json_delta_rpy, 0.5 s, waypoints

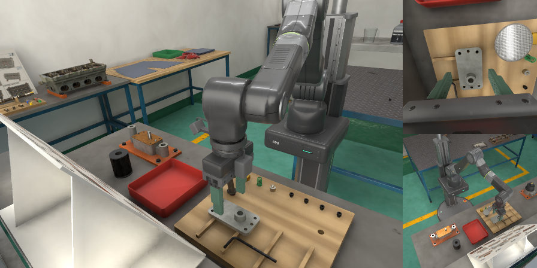R 705 76 81, 0 0 -100, -100 1 0, 70. Base. Camera 1056 329 465, -65 -60 -46, -65 76 -7

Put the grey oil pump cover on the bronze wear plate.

{"arm": {"position": {"x": 0.5, "y": 8.0, "z": -39.5}}, "base": {"forward": 0.0, "left": 0.1, "turn_left": 0.0}}
